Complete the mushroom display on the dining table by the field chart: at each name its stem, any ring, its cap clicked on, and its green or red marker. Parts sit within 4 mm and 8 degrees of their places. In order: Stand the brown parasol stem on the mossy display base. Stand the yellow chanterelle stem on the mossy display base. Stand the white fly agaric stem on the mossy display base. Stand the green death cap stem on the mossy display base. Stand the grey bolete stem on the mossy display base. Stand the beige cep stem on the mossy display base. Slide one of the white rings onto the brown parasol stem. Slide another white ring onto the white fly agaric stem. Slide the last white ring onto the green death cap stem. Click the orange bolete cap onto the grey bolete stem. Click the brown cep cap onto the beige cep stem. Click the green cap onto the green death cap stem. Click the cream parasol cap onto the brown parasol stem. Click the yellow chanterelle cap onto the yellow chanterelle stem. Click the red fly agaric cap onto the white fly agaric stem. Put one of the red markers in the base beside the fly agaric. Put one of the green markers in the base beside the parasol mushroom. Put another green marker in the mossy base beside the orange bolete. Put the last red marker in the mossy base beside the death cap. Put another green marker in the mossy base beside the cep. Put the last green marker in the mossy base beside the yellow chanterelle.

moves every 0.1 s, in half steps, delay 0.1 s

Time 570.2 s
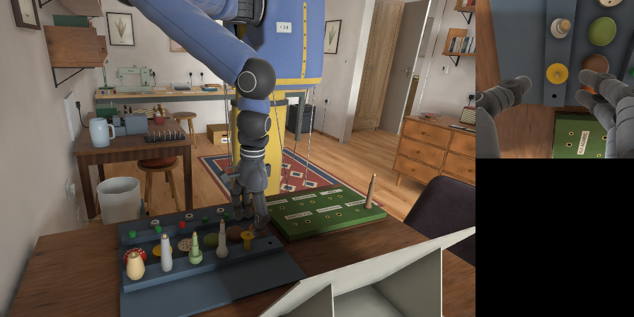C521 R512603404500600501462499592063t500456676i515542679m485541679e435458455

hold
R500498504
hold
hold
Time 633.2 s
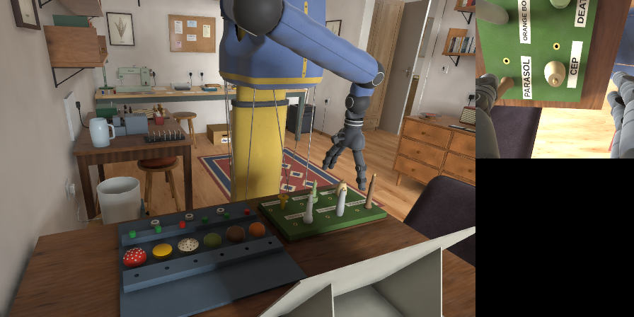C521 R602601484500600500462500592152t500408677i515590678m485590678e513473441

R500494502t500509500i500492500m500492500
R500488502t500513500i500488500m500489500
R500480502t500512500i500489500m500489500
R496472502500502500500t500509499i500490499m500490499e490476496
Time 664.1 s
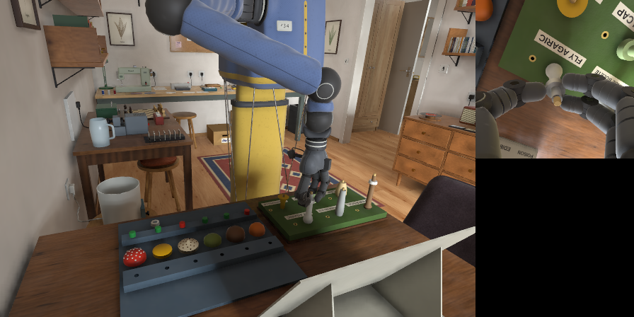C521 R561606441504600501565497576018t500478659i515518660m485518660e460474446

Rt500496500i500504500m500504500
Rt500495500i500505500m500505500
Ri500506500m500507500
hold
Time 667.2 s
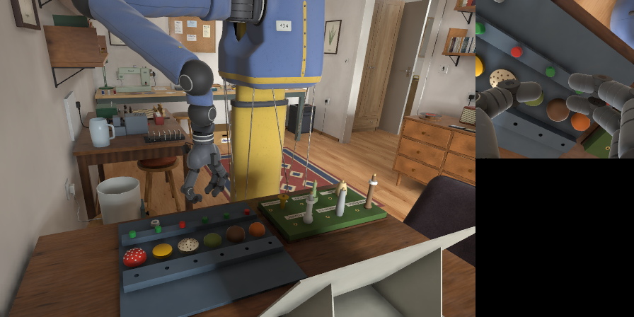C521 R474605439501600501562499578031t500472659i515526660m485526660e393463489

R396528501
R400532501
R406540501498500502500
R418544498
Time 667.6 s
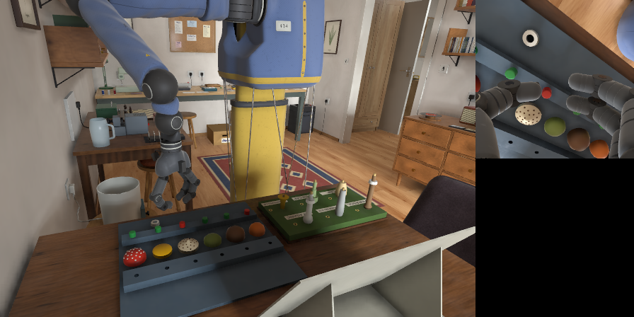C521 R451613439501600500561499579031t500472659i515526660m485526660e384464500

R438544502
R462538501e502504498
R482528503498498502500
R494518502
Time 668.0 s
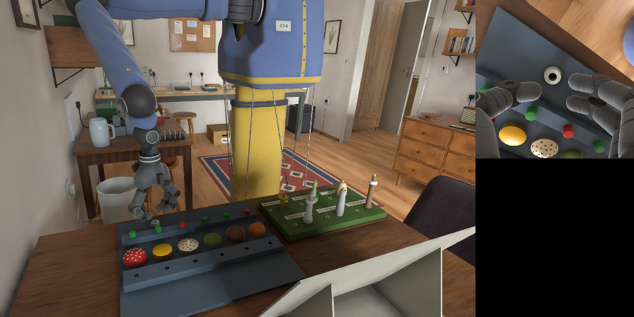C521 R439622438500600500561500579031t500472659i515526660m485526660e384465501

hold
hold
hold
hold
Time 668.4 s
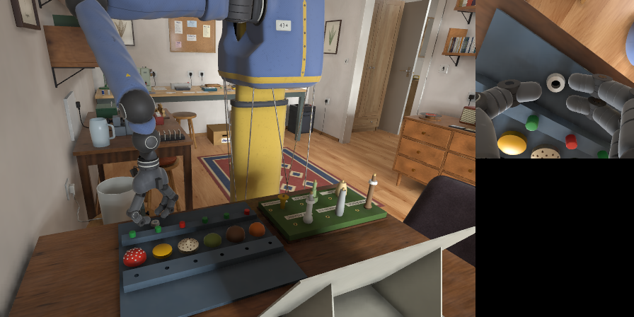C521 R439624438500600500560500580031t500472659i515526660m485526660e384465501

R502498502
R502496502
R502496502
hold
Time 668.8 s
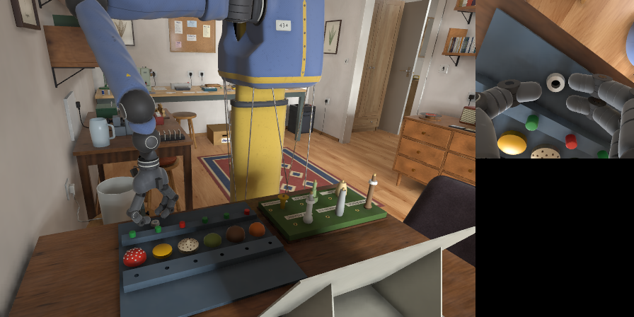C521 R439624438500600500560500580031t500472659i515526660m485526660e384465500

hold
R500508502
R500520504
R500522504
R502516502
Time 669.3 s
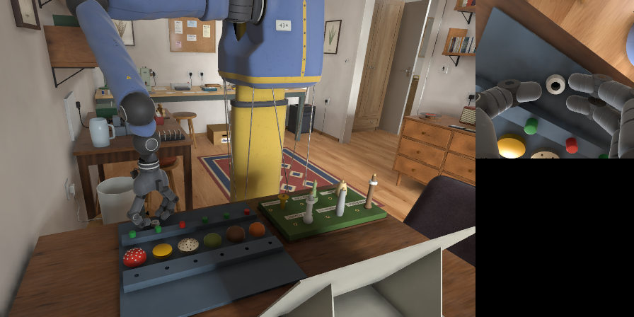C521 R439628439500600500560500580031t500472659i515526660m485526660e386467499

R502506502
hold
hold
hold
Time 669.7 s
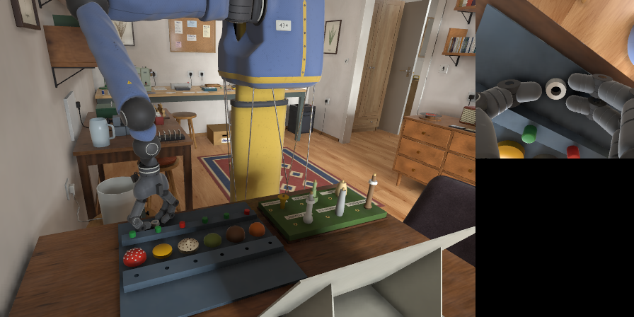C521 R439629439500600500560500580031t500472659i515525660m485526660e386467498

Rt500507500i500495500m500495500
hold
Ri500495500m500495500
Rt500503500i500495500m500495500
Ri500495500m500495500
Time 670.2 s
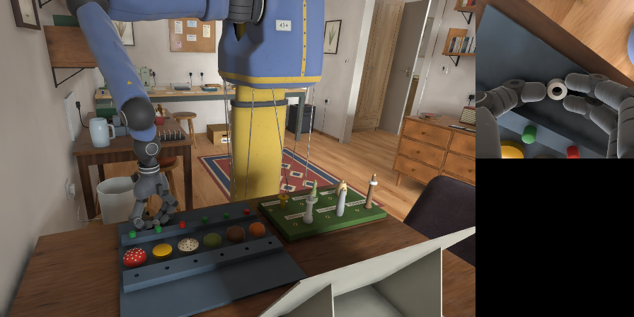C521 R439629439500600500560500580020t500479659i515521660m485521660e386467498

Rt500497500i500495500m500498500
Rt500499499i500500499m500499499
Rt500502498i500500498
R502492502t500503499i500501499
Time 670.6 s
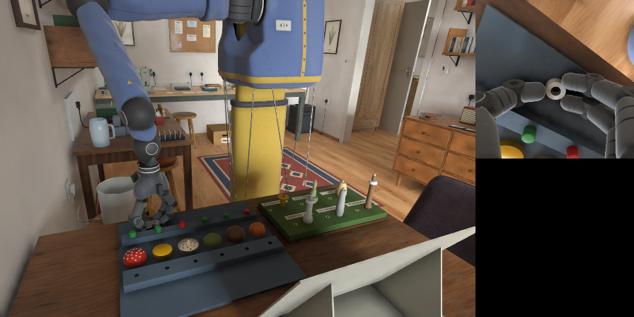C521 R439629439500600500560500580019t500477658i515518660m485519660e386467498

R502478502i500499500m500499500
R512462506
R530448509i500498500
R552442514m500498499
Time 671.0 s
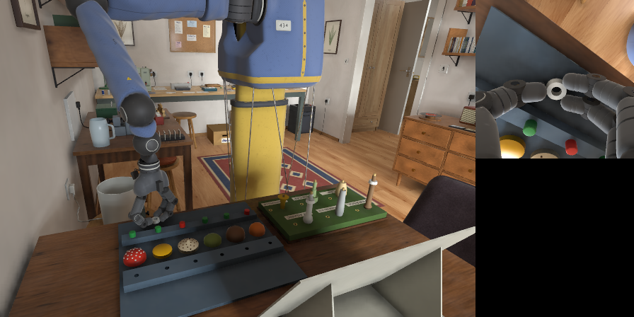C521 R440624439500600500560501580018t500479658i515518660m485519660e384465501

R579444522502500498500t500502499i500498499
R597454527t500503499m500497499e519494471
R603462529i500497499
R605466527502500498500
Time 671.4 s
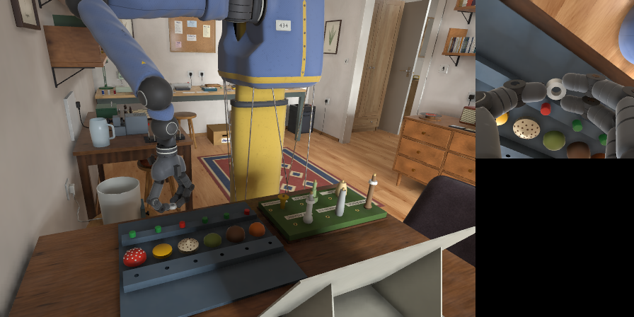C521 R458613444501600500560500580017t500479658i515518660m485519660e387464496

R605472531
R607474531e544504447
R605474529502500498500
R607474529
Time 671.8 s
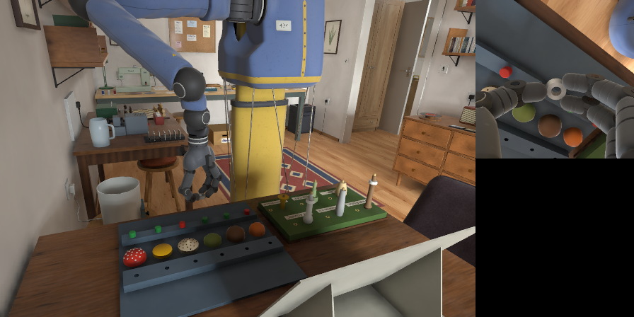C521 R481608449502600500560499580017t500479658i515518660m485518660e396465486

R607474531504500498500
R605474529e558504442
R605474529502500498500e562500442
R607474529
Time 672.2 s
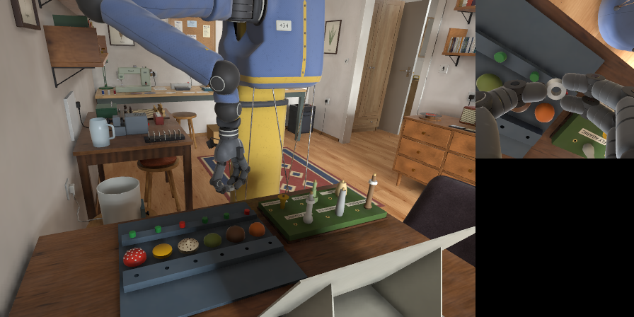C521 R504603455503600501561497580017t500479658i515518660m485518660e409466473

R605474529502500498500
R607474531
R603476531502500498500e580502448
R607476529e584500447
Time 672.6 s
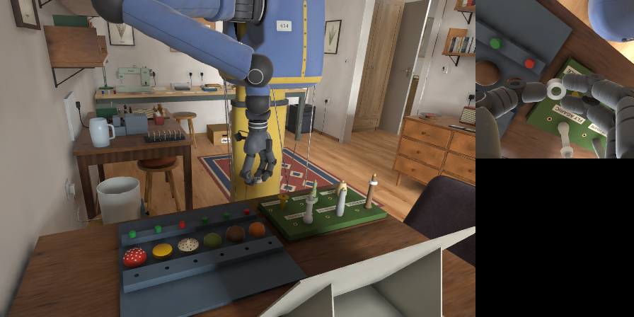C521 R527598461505600502561496579017t500479658i515518660m485518660e427468460

R607476529502500498500e587502451
R607478529502500498500e589504455
R607482529e593510459
R605490529500500498500e595510463
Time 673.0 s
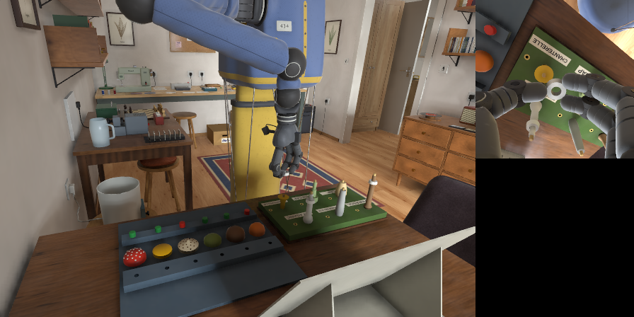C521 R550593467506600503561494579017t500479658i515518660m485518660e449468450

R603502531
R585514525500500498500
R557528516
R528532509
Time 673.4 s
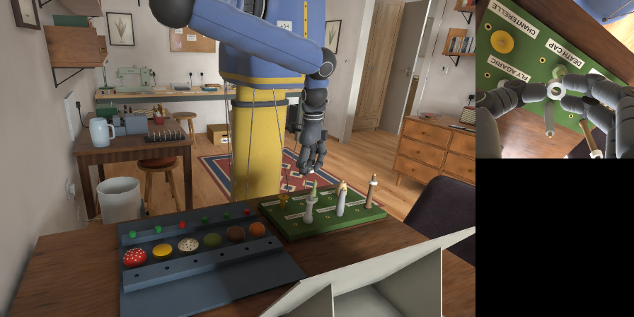C521 R570595472507600503561493579017t500479658i515518660m485518660e467473444

R510524506500500498500
R504514504
hold
hold
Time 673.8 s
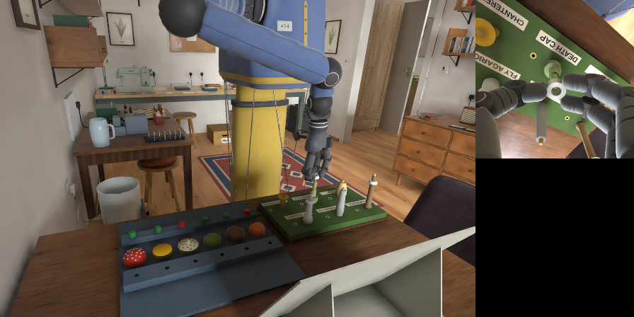C521 R572601473507600503561493579017t500479658i515518660m485518660e469476444

hold
R502500502498500502500
R502504500498500504500
R502508500498500504500
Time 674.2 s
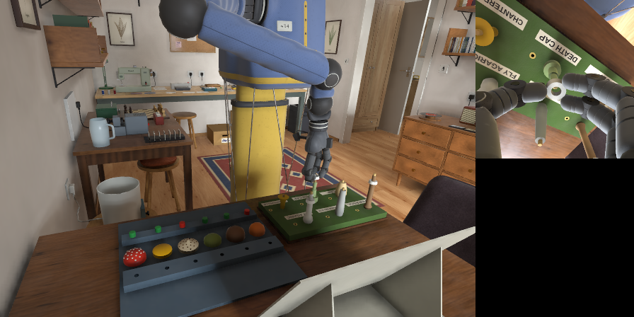C521 R573601473507600503561494579017t500479658i515518660m485518660e470476444

R504508502496500506500
R504506502496500506500
R502504502496500504500
R500502502
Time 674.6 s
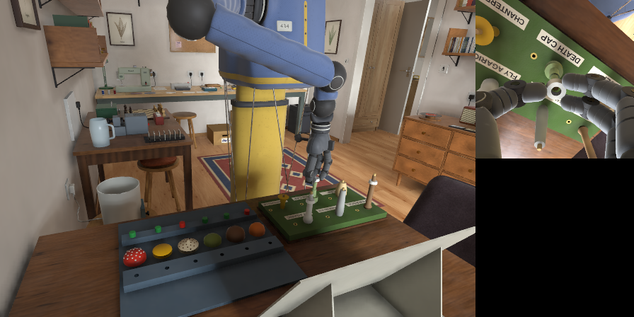C521 R573603472503600501561497579017t500479658i515518660m485518660e475477443

R500500504500500502500
hold
hold
hold
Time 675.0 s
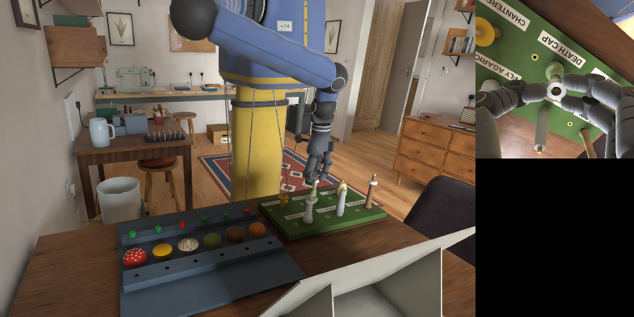C521 R573604472502600501561498579017t500479658i515518660m485518660e476477443

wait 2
R502498502
hold
R502502504
R502506504
R502508502
R500506502t500502500i500497498m500497498e496498500
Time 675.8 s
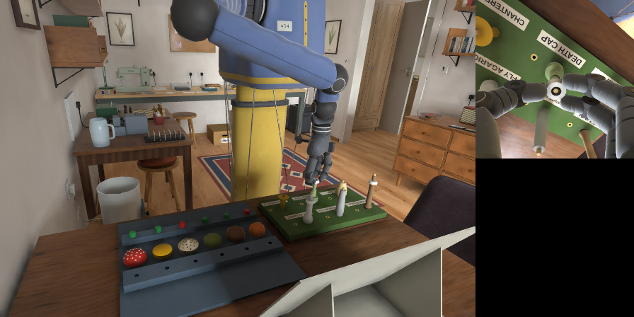C521 R573605472502600501561498579017t500479658i515518660m485518660e476478443

R500506502
R502506502
R500508502
R500508502
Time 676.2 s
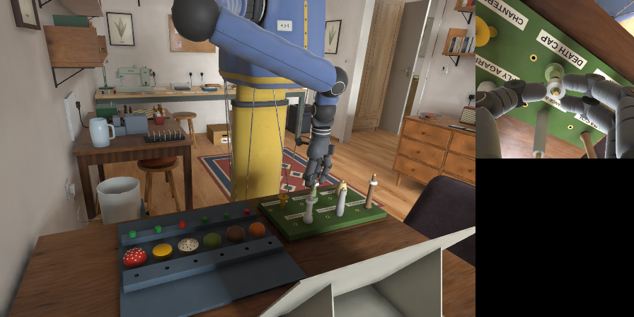C521 R573607472502600501561498579017t500478659i515518660m485518660e477479443

R500508502
R502508504
R502508504
R500508504
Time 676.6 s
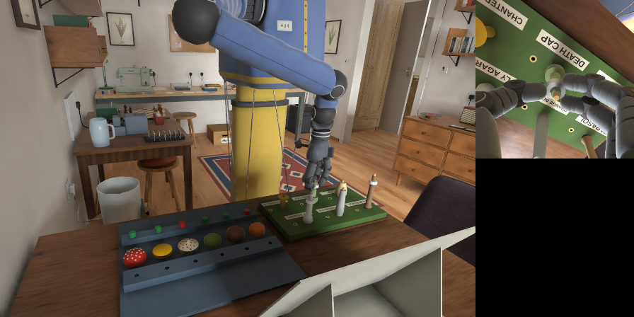C521 R573609472502600501561498579017t500478659i515518660m485518660e477480443

R500508502
R502506502
R502502502
hold
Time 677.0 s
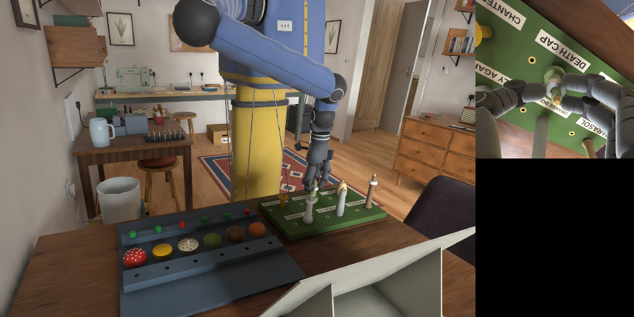C521 R573611472502600501561498579017t500478659i515518660m485518660e477481444

R500498502
hold
hold
hold
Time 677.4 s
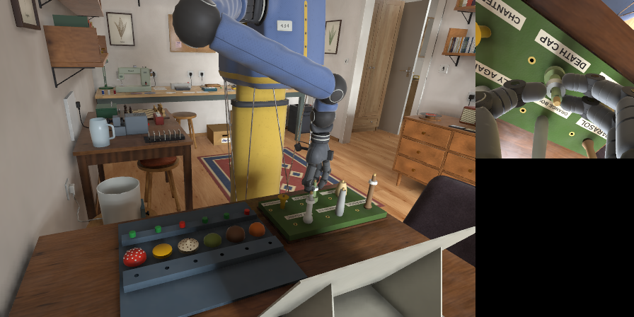C521 R573611472502600501561498579017t500478659i515518660m485518660e477481444

Rt500501499i500499499m500499499
Rt500500499i500499500m500499500
Rt500498500i500502500m500502500
Rt500497500i500503500m500503500
Rt500496500i500505500m500505500
Rt500493500i500509500m500508500
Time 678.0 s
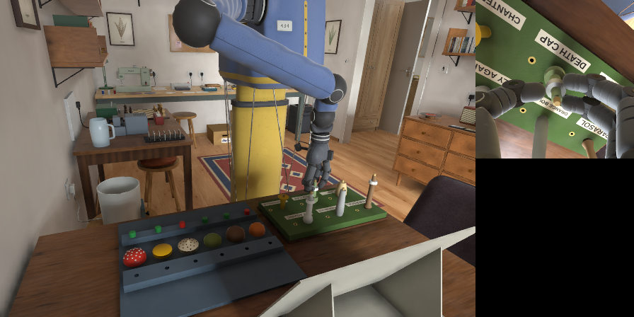C521 R573611472502600501561498579022t500476659i515520660m485520660e477481444

Rt500487502i500516503m500515503
Rt500487505i500516506m500515506
hold
Ri500505503
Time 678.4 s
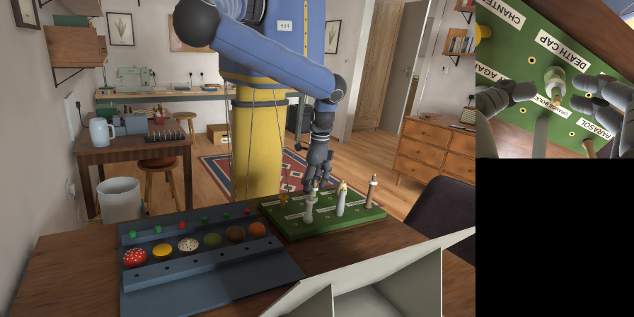C521 R573611472502600501561498579050t500463662i515536664m485535664e477481444

Rt500499501
hold
hold
hold
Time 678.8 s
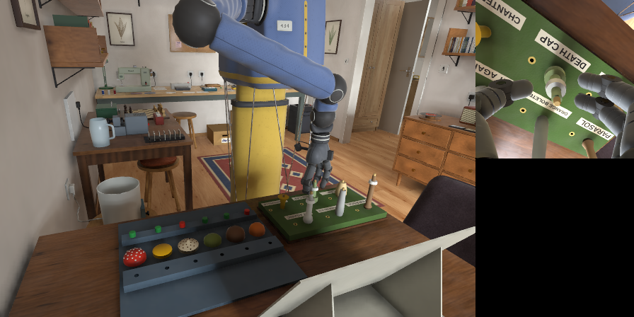C521 R573611472502600501561498579055t500461664i515538666m485538666e477481444

R502490502t500499500
R502476502t500499501
R500458502
R498442502
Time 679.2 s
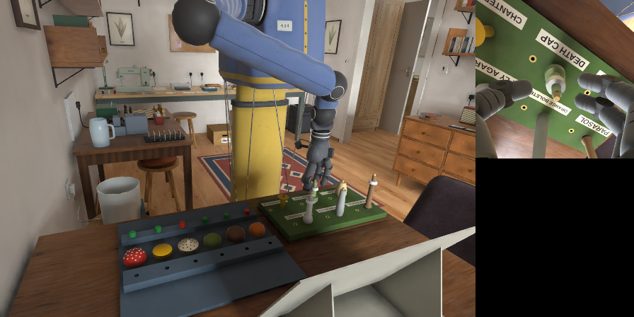C521 R573607472502600501561498579056t500460665i515538666m485538666e476479443

R486440492500498500500
R469448479500496500500e456458503
R449468464500494502500
R428484448500492502500
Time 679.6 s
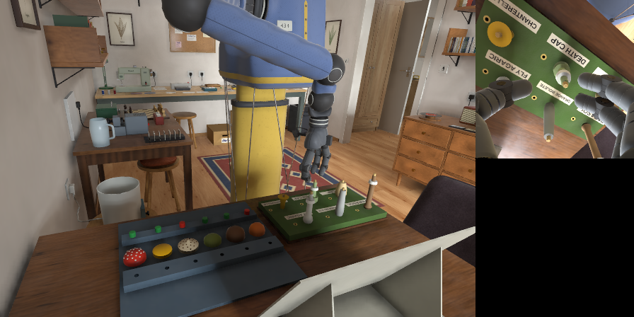C521 R566596467502600500559499581056t500460665i515538666m485538666e467470444

R418498440500492500500
R416506438500492500500e413484527
R418514438498490502500
R418520438498490502500
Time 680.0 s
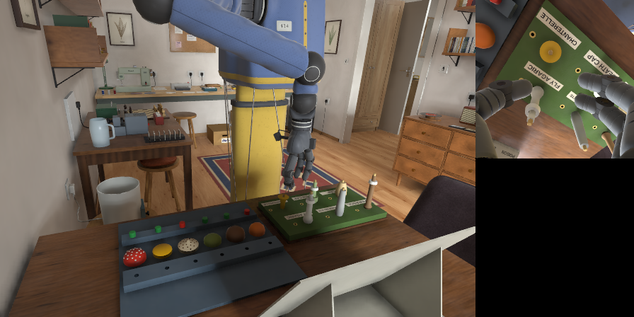C521 R548598454501600501553499585056t500460665i515538666m485538666e449467449

R418524440498490500500
R416528440498490500500
R418534442498490502500e445502528
R428542448498492502500e461504521
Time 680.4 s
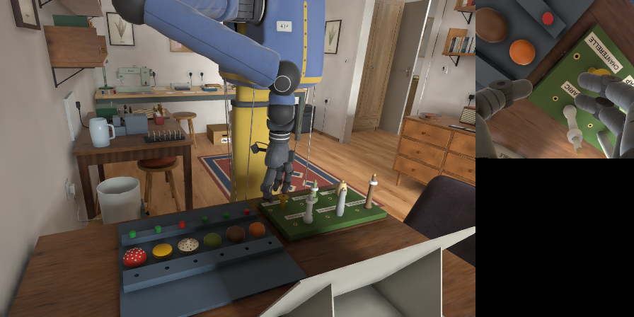C521 R530605440501600501546499589056t500460665i515538666m485538666e435468456

R443546458498494502500e470512517
R461546471498496500500e480520513
R480536487e494520506
R490524496e500514502
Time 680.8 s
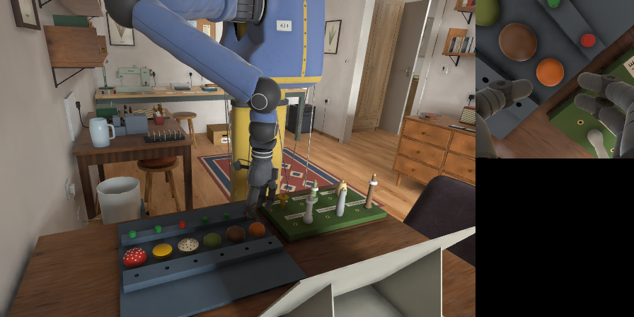C521 R520615433500600501543499590056t500460665i515538666m485538666e431471458

R498510500498500500500
hold
hold
hold
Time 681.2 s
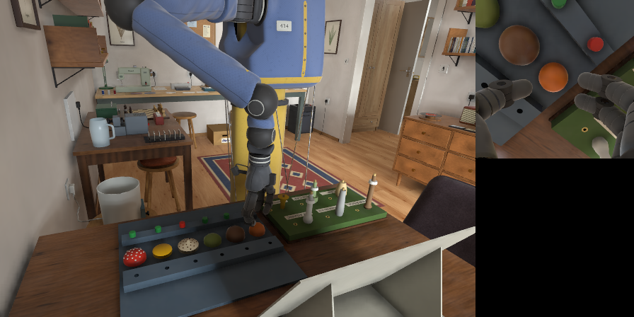C521 R520616433500600500543500590056t500460665i515538666m485538666e431472458

R502506500
R502512498
R502520500
R502524502
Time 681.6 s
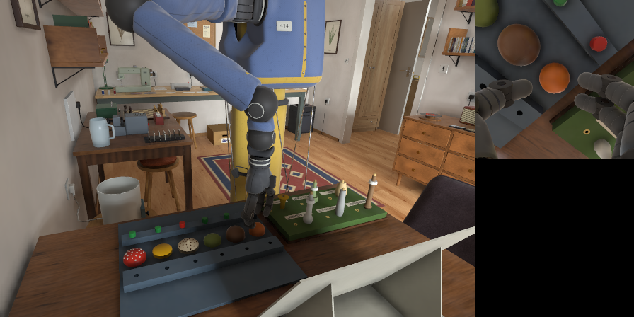C521 R520619432500600500543500590056t500460665i515538666m485538666e432473458

R502530502
R502530500
R500524502
R500514502
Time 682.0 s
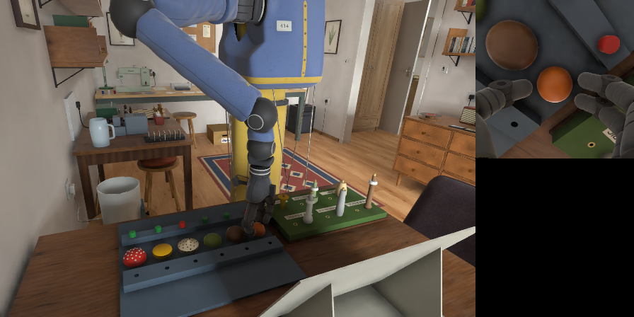C521 R520626432500600500543500590056t500460665i515538666m485538666e434477457

hold
hold
hold
R500502502t500503497i500496494m500496494
R500506502t500506494i500495494
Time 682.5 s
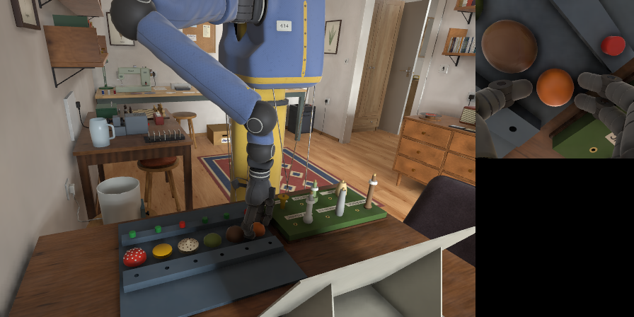C521 R520627432500600500543500590056t500460665i515538666m485538666e435478457

R502506504i500495496m500496496
R502504504i500496499m500496499
R502502502i500495500m500495500
R500500502i500495500m500495500
